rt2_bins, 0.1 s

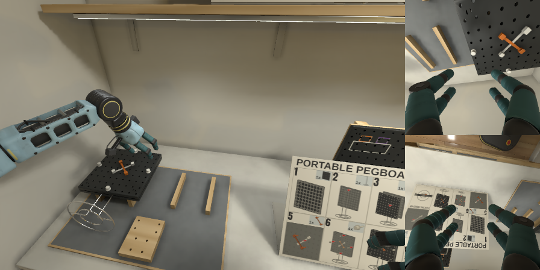R 382 -213 1155, 32 11 -94, -32 95 0, 55, tips 19 -36 131, 19 35 131, -19 36 131, -19 -36 131. L 552 414 1067, 39 -7 -92, 9 100 -4, 63, tips 19 40 131, 19 -40 131, -19 -40 131, -19 40 131. Base. Head 21 34. Camera 135 33 1485, 77 30 -57, 36 -93 0

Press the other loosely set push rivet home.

0 128 128 128 128 128 128 128 128 128 128 128 128 128 128 128 128 128 128 128 129 131 119 128 128 128 109 128 128 128 128 128 128 128 128 128 128 128 128 128 128 128 128 128
